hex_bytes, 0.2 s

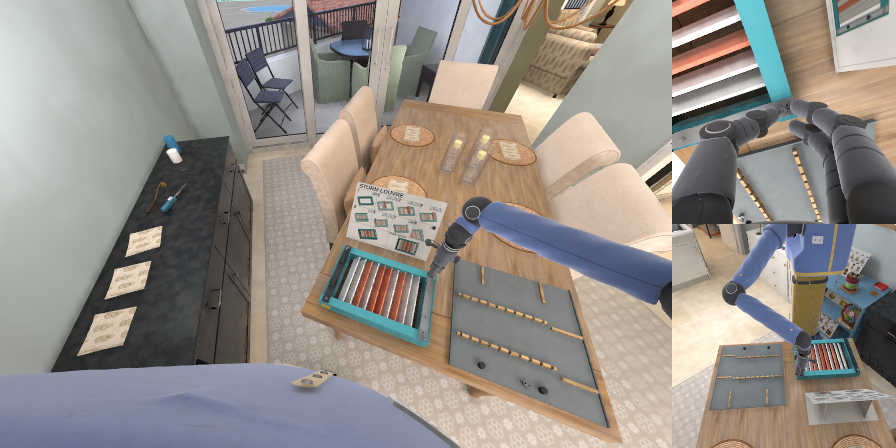R 414 865 481, 0 100 1, 68 0 73, 14, tips 0 -19 177, 15 18 178, -15 17 178. Base. Camera 975, 0 76 65, 100 1 0

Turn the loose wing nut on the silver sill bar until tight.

7EC8108008047EE6F2E79800800800800800800800800800800800800
